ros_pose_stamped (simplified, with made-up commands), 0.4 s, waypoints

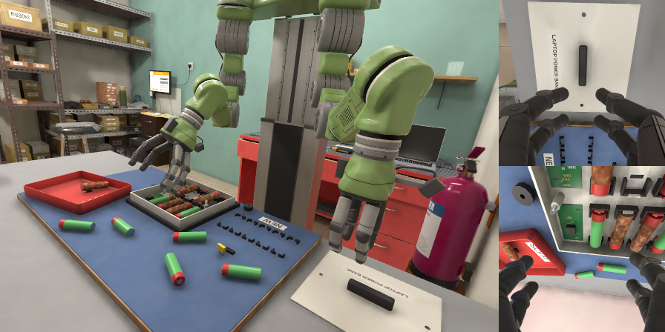R 533 -37 99, 59 -13 -80, 1 99 -15, 115, tips 18 -66 147, 18 65 147, -18 65 147, -18 -65 147. L 471 424 88, 0 0 -100, 100 -2 0, 31, tips 19 24 147, 18 -24 147, -18 -24 146, -18 24 146. Base. Camera 878 488 314, -78 -55 -28, -59 80 9
right_pose: {position: {x: 0.5331, y: -0.0365, z: 0.0990}, orientation: {x: -0.018, y: 0.948, z: -0.074, w: 0.309}}
right_gripper: {position: 0.1146}
right_thumb: {thumb_x: 0.0183, thumb_y: -0.0656, thumb_z: 0.1467}
right_index: {index_x: 0.0184, index_y: 0.0650, index_z: 0.1467}
right_middle: {middle_x: -0.0184, middle_y: 0.0650, middle_z: 0.1468}
right_ring: {ring_x: -0.0184, ring_y: -0.0651, ring_z: 0.1468}
left_pose: {position: {x: 0.4707, y: 0.4237, z: 0.0884}, orientation: {x: -0.713, y: -0.701, z: 0.002, w: 0.000}}
left_gripper: {position: 0.0311}
left_thumb: {thumb_x: 0.0187, thumb_y: 0.0235, thumb_z: 0.1467}
left_index: {index_x: 0.0184, index_y: -0.0236, index_z: 0.1466}
left_middle: {middle_x: -0.0184, middle_y: -0.0238, middle_z: 0.1463}
left_ring: {ring_x: -0.0184, ring_y: 0.0237, ring_z: 0.1461}
base: {forward: 0.0000, left: 0.0000, turn_left: 0.000}

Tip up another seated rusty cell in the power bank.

right_pose: {position: {x: 0.5326, y: -0.0359, z: 0.0766}, orientation: {x: -0.019, y: 0.948, z: -0.074, w: 0.310}}
right_gripper: {position: 0.1154}
right_thumb: {thumb_x: 0.0183, thumb_y: -0.0658, thumb_z: 0.1466}
right_index: {index_x: 0.0184, index_y: 0.0659, index_z: 0.1463}
right_middle: {middle_x: -0.0184, middle_y: 0.0656, middle_z: 0.1470}
right_ring: {ring_x: -0.0184, ring_y: -0.0657, ring_z: 0.1467}
left_pose: {position: {x: 0.4707, y: 0.4237, z: 0.0883}, orientation: {x: -0.713, y: -0.701, z: 0.002, w: 0.000}}
left_thumb: {thumb_x: 0.0187, thumb_y: 0.0232, thumb_z: 0.1463}
left_index: {index_x: 0.0184, index_y: -0.0237, index_z: 0.1465}
left_middle: {middle_x: -0.0184, middle_y: -0.0235, middle_z: 0.1461}
left_ring: {ring_x: -0.0184, ring_y: 0.0233, ring_z: 0.1460}
base: {forward: 0.0000, left: -0.0001, turn_left: 0.000}
